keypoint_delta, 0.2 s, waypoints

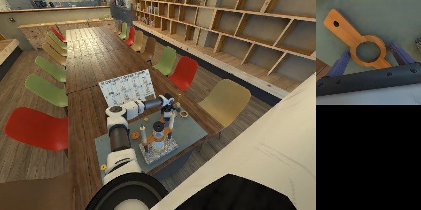R 67 724 536, 0 100 0, 0 0 -100, 102. Base. Head -32 46. Camera 1467, 0 72 69, 100 0 0

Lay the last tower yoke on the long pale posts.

R500500500500500460500500540 B500500500
